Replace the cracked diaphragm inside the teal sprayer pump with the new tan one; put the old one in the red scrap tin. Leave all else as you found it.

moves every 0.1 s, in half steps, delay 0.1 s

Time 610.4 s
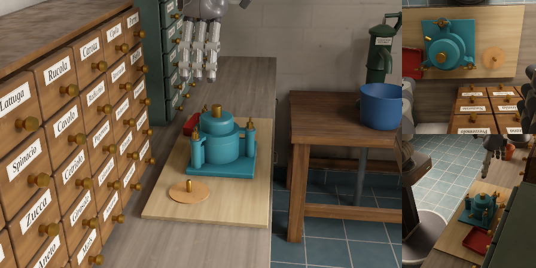C526 R501575506500600500475500403152t500408676i530590678m500590678r470590678e597504484

hold
Ri500503499r500503499
Ri500513494r500513494
Ri500520490r500520490
Ri500528482r500528482
Ri500522485r500522485
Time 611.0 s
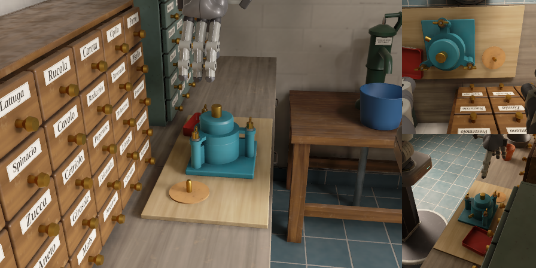C526 R501575506500600500475500403152t500408676i530605672m500590678r470605672e597504484

Ri500515489r500515489
Ri500508494r500508494
hold
Rt500501500m500499500
R506500499500510500500t500509500m500491500
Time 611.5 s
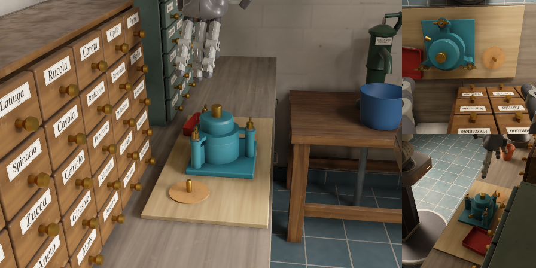C526 R501575506500600500475500403152t500407676i530624657m500590678r470624657e597504484

R516502500500524500500t500512500m500488500
R522504503500534500500t500511500m500489500
R523506507500536500500t500509499m500490499
R523510509500536500500t500508499m500489499
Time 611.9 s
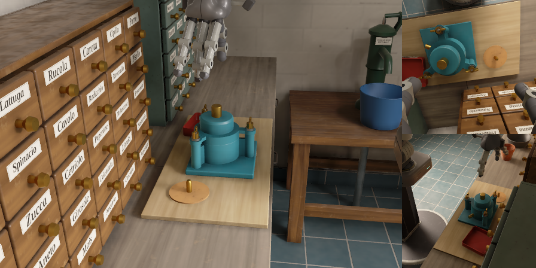C526 R504575506500600500460500408137t500418676i530625657m500578679r470625657e600502483

R521512509500536500500t500507500m500489500
R519510508500536500500t500507500m500488500
R518512510500536500500t500507500m500488500
R518512512500534500500t500508500m500488500
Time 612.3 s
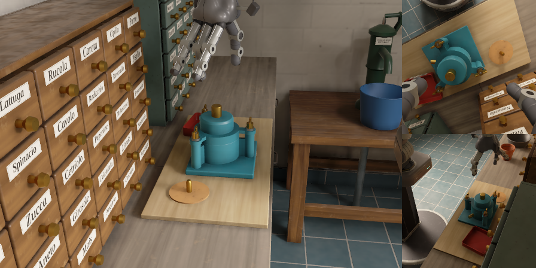C526 R509578508500600500436500423116t500426676i530625657m500566678r470625657e604501483

R518512512500534500500t500508500m500488500
R516512512500536500500t500508500m500488500
R516514512500536500500t500509500m500488500
R515514514500536500500t500509500m500488500
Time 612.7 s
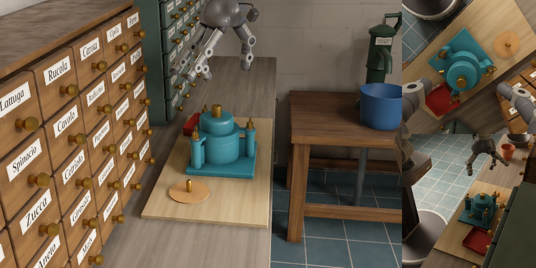C526 R512581510500600500417500444093t500435676i530625657m500551678r470625657e607500483

R515514514500536500500t500510500m500495500
R513514513500534500500t500510500m500495500
R513516513500534500500t500510500m500496500
R513516513500536500500t500511500
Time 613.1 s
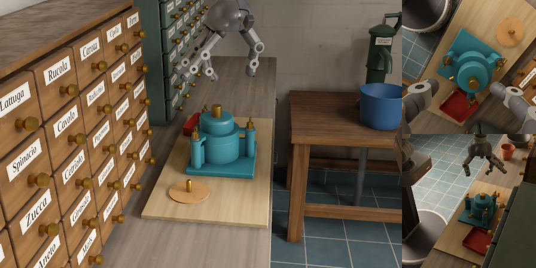C526 R516584514500600500404500473072t500446676i530625657m500541678r470625657e609499483

R513516513500536500500t500511500
R512514513500536500500t500502499i500499500m500495499r500499500
R512516513500534500500t500510498i500496503m500482496r500496503
R512516513500534500500t500501500i500500499m500499500r500500499
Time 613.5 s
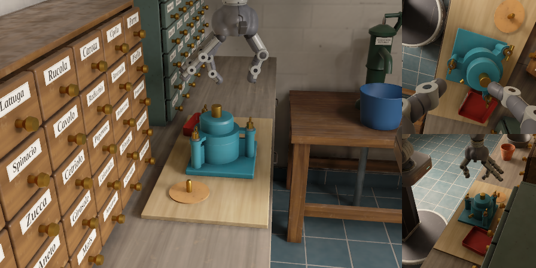C526 R518587516500600500400500498059t500455676i530624657m500538678r470624657e609499483

R511516515500536500500t500511498i500498502m500491498r500498502
R511516515500536500500t500502501i500503498m500510502r500503498
R509518514500536500500i500502499m500507501r500502499
R509518514500534500500
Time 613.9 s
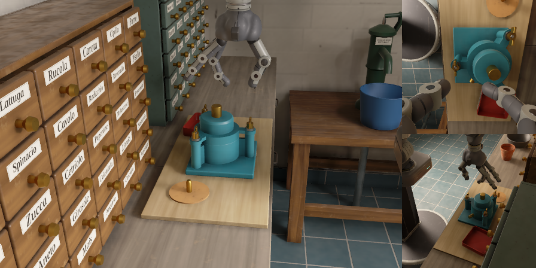C526 R521592520500600500404500529047t500462675i530624657m500532677r470624657e610499483

R509518514500534500500t500499500
R509516514500536500500
R507518514500536500500
R505520513500536500500
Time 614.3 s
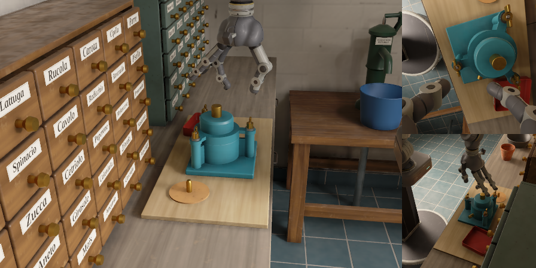C526 R523596523500600500416500554053t500460676i530625657m500537678r470625657e609499483

R505520513500534500500
R505518513500534500500
R503518513500536500500
R501520513502536500500
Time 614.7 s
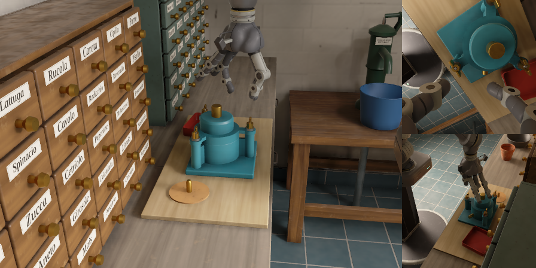C526 R524600526500600500434500575053t500460676i530625657m500537678r470625657e607500483

R499520512502536500500
R497520512500536500500
R494522511500534500500
R490520508500534500500
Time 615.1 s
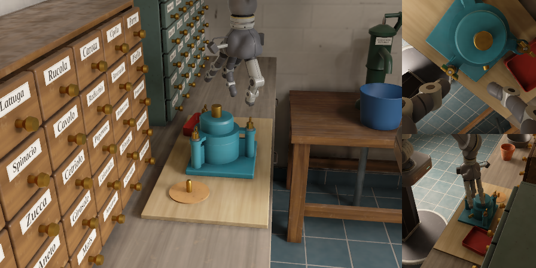C526 R524604528500600500455500589053t500460676i530625657m500537678r470625657e605500483

R489518506500534500500
R491512504500526502500
R495506503
hold
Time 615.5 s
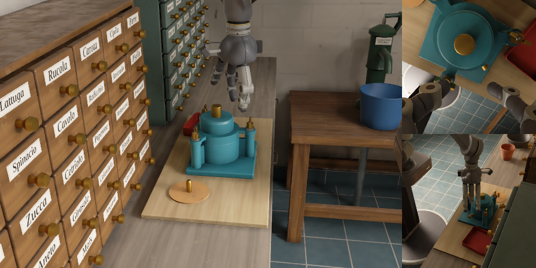C526 R522608530500600500478500597053t500460676i530625657m500537678r470625657e601502483

hold
R500502498
R500514500
R500528502
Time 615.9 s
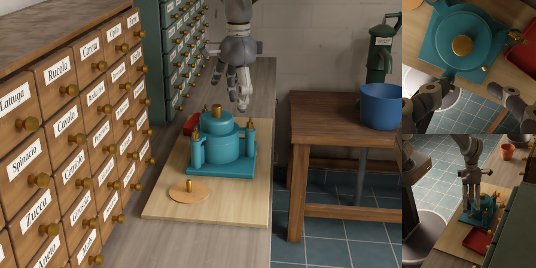C526 R522609530500600500478500598053t500460676i530625657m500537678r470625657e601502483

R500536502
R502534500e483508494
R503528497e487506493
R502520490
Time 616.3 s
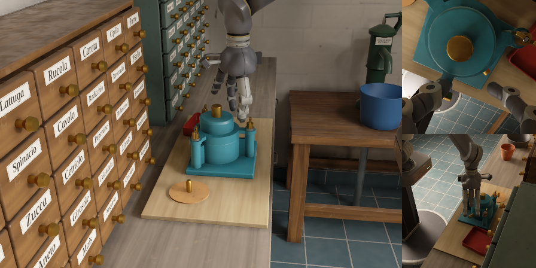C526 R522616530500600500478500598053t500460676i530625657m500537678r470625657e597504483

R505510485
R509502477
R513500478
R518500483
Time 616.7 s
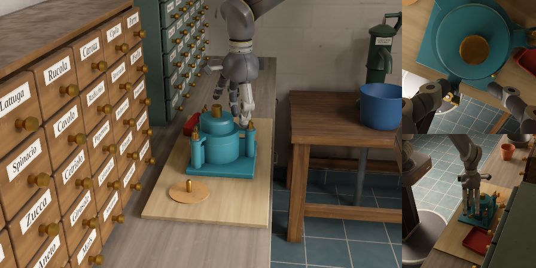C526 R523618526499600500478500598053t500461676i530625657m500537678r470625657e598503482

R525500489
R532498495
R537498510
R537500527t500499500
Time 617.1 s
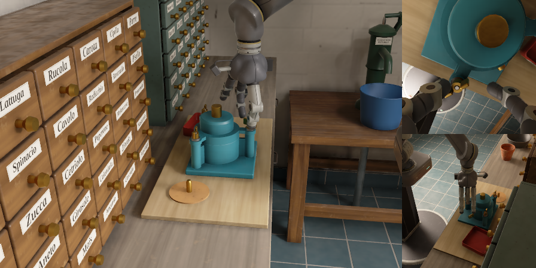C526 R529618524499600500478500598053t500460676i530625657m500537678r470625657e603501481

R519500543500500498500
R495498548t500501500
R471500539
R456500523t500503500
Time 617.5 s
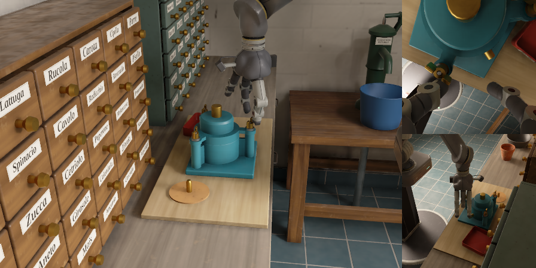C526 R531618533500600500478500598056t500457676i530625657m500537678r470625657e603501483

R450500495t500503500
R454502469
R475500454t500501500
R499500449
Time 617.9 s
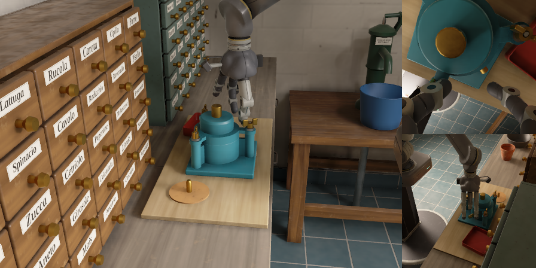C526 R522618531501600500478500598051t500463676i530625657m500537678r470625657e596504484

R524500456t500498500
R541500472t500496501
R548500498
R544500522t500496501
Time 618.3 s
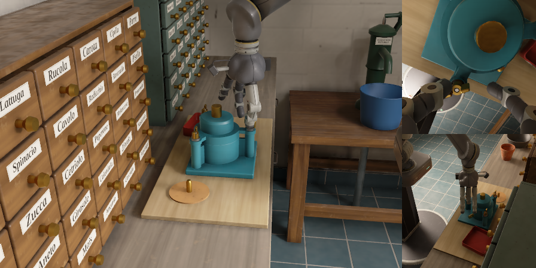C526 R529618524500600500478500598053t500461676i530625657m500537678r470625657e604501481

R526500541
R501498549
R476500542
R459500528t500503499
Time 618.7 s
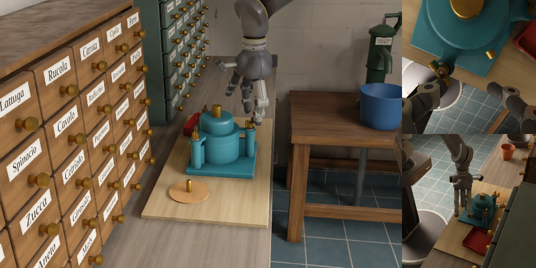C526 R532618532500600500478500598057t500456677i530625657m500537678r470625657e604501483

R449500501t500504499
R446500476
R469500456
R493500447
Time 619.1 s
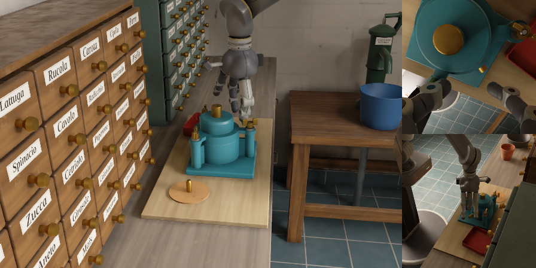C526 R523618532501600500478500597052t500462675i530625657m500537678r470625657e596504484

R519500453
R536500465
R547500490t500497500
R546500514t500496500
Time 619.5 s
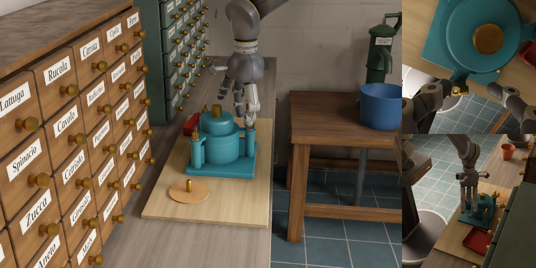C526 R529618524500600500478500598052t500461676i530625657m500537678r470625657e604501481

R529500537t500497500
R508498547
R484498544
R464500533t500503500
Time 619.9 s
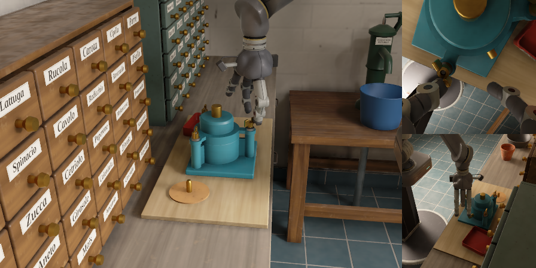C526 R532618532500600500478500598058t500456676i530625657m500537678r470625657e604501483

R451500510t500505500
R445502482
R464502461t500503500
R487500450t500501501
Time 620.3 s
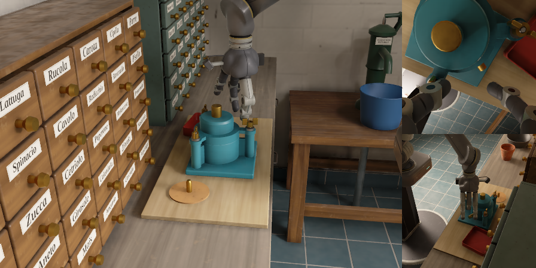C526 R523618532501600500478500598051t500462675i530625657m500537678r470625657e596504483

R504500454t500499501
R514500464t500497501
R518500467502500500500t500496501
R515498469503500503500t500497500
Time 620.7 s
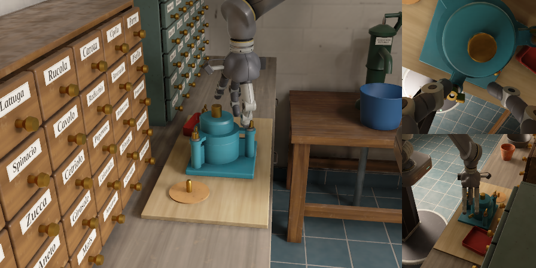C526 R524618524500600501478500598051t500462676i530625657m500537678r470625657e599503481

R520500474504500501500
R528502484504500501500
R520502492
hold
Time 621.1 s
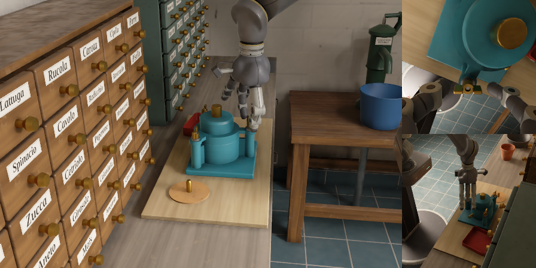C526 R529618520499600503478496598053t500460676i530625657m500537678r470625657e606500479

hold
hold
R500500500t500505500m500496500
R500502500
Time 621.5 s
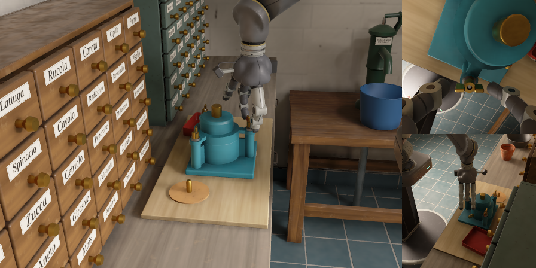C526 R529618519499600503478496598053t500461676i530625657m500537678r470625657e607499479

Rt500505500m500496500
Rt500506499m500496500
Rt500506500m500496501
Rm500496500
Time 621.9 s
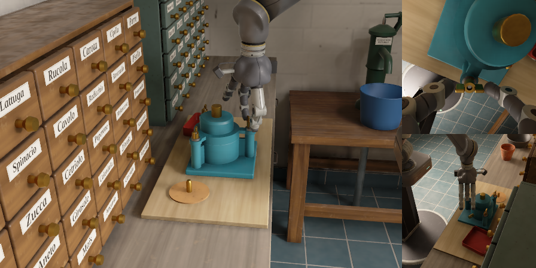C526 R529618519499600503478496598043t500466676i530625657m500532678r470625657e607500479

R500494500t500502499m500496499
R500488500t500508498i500497503m500487496r500497503
R500478500t500513496i500493506m500479493r500493506
R502470502i500491508r500491508
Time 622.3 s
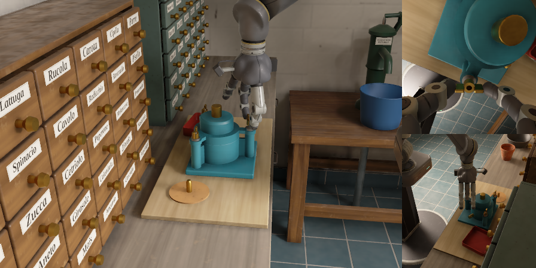C526 R529616519499600503478496598037t500469676i530624658m500530677r470624658e607499479

R503464515500502500500t500514496i500492506r500492506
R503468533500504498500t500513496i500492506m500482495r500492506
R503488562500506498500i500492506m500483495r500492505
R506512585500506500500t500511497i500492505m500484496r500497502
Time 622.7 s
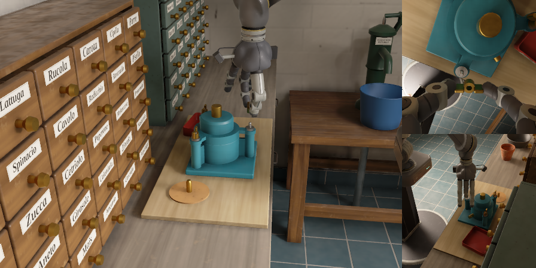C526 R530610527500600504481496598036t500470675i530613667m500529677r470608670e608499481

R507528598500506500500i500492505
R507538600500506500500i500496503m500484496r500503498
R507544596502508500500i500494503m500485496r500503498
R508548594502508500500t500510498i500496502e446530533
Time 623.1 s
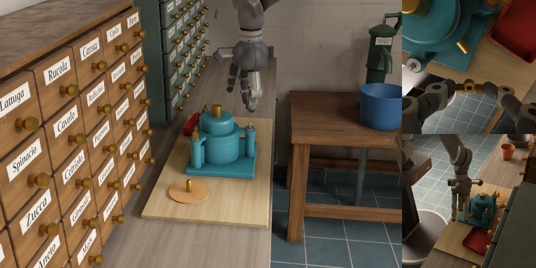C526 R531616546500600503485497599036t500470675i530606671m500529678r470605672e600503486

R506552592502508502500t500509498i500499500m500486496
R505556589502508502500i500497501
R508560586502508500500t500508498i500496502m500487497
R507564579502506500500m500488497
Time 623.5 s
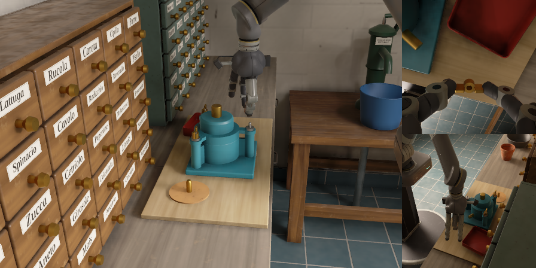C526 R533628567500600503491497600037t500469676i530601673m500530678r470605672e588510495

R503560560502506502500i500495502
R502554539502506502500t500507498i500497501m500489497
R500540516i500497501
R500528502
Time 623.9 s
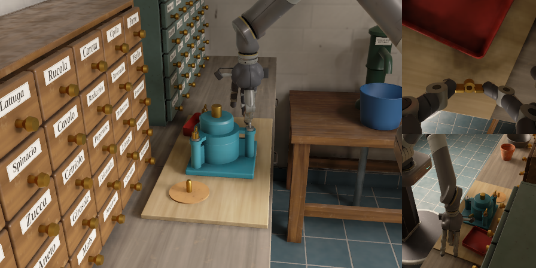C526 R534641579500600503496497600037t500469676i530596676m500530678r470605672e580519505

R500516500
R500510500
hold
hold
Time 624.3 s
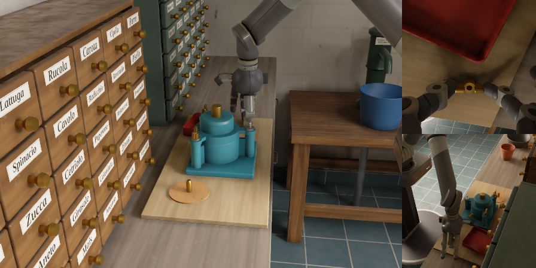C526 R534645579500600504495496600037t500469676i530595676m500530678r470605672e579521507

hold
Rt500505499m500492498r500502498
R500502500t500502500m500497500r500501499
Rt500499500m500501500r500501500
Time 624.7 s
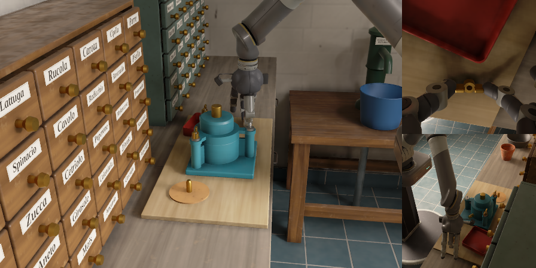C526 R533645579500600504495496600037t500469676i530595676m500530678r470604673e579521506

R500500498t500498500m500502500
R500496498t500496500m500503500r500503498
R500488500t500495500m500504500
R500480500t500493500i500514492m500506500r500510493
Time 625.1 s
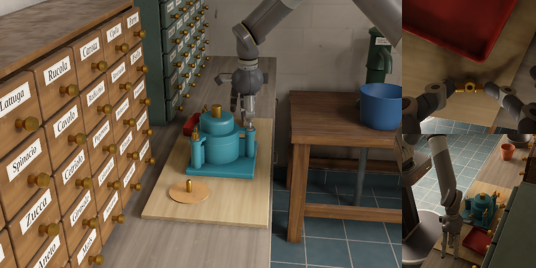C526 R534644578500600504495496600043t500467676i530595676m500533678r470604672e579521506

R500476498500502500500t500494500i500520489m500504500r500513491
R494468490500514500500i500522486r500512491
R484460480498528500500i500517488r500511491
R478456471498534500500i500510492r500506495
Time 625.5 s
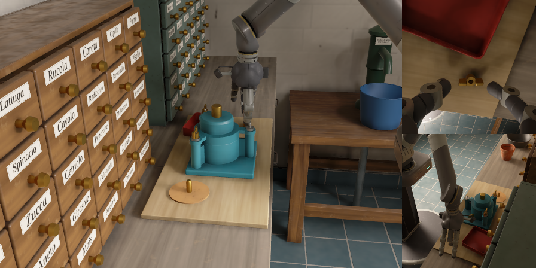C526 R533638577500600504503496600053t500461676i530615665m500537678r470616664e580519504

R475458464498536500500i500507495r500510492
R474460461498536500500
R472462461498536500500r500504496
R470462461498538500500r500502498
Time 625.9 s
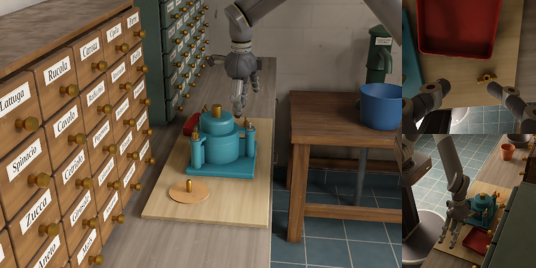C526 R527628569501600503531497595054t500460676i530624658m500537678r470623659e580517497

R470462461498538500500i500501499r500502498
R470464459498536502500i500502498r500504496
R472466459498536502500
R472464459498538500500
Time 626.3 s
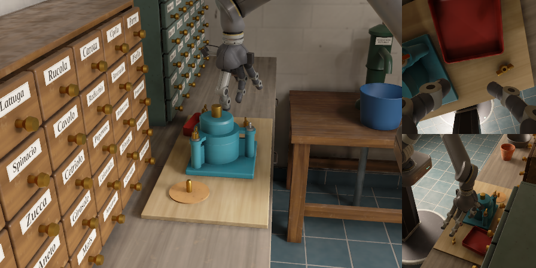C526 R520620560500600501557499582054t500460676i530623659m500537678r470622660e580515490

R470464459498536500500
R472470461500532502500i500503497r500505496
R478474469500528502500
R487484483498516500500r500503497
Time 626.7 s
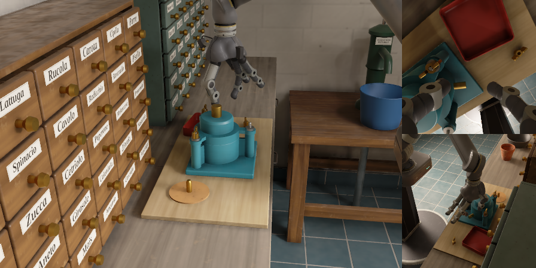C526 R514613551500600501577500563054t500460676i530623659m500537678r470624658e580515483

R495496495
R500502500500500500500
hold
hold
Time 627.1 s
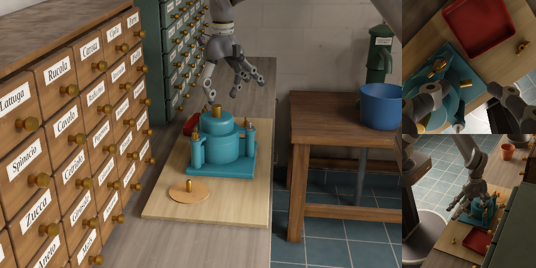C526 R513611549500600500580500560054t500460676i530623659m500537678r470625656e580515482

R500518502
R499534504
R499534504
R498522508
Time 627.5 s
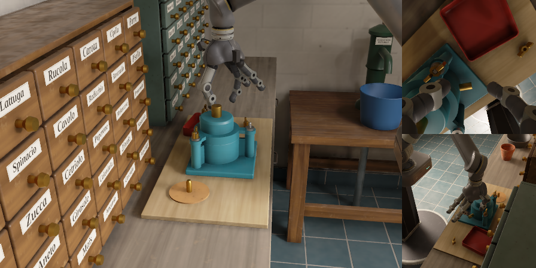C526 R513616550500600500580500560054t500460676i530622659m500537678r470625656e578516482

R494510517
R491502523
R485500521
R482500517
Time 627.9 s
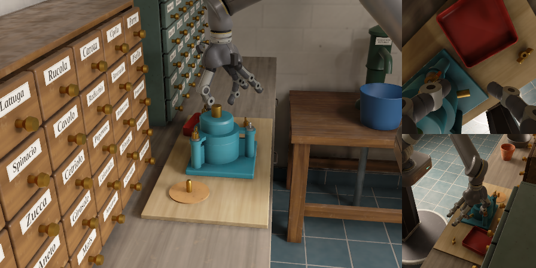C526 R511618554500600500580500560053t500461676i530622659m500537678r470625656e575519485

R473500510
R467500503t500498500
R462500487
R462502469t500496501
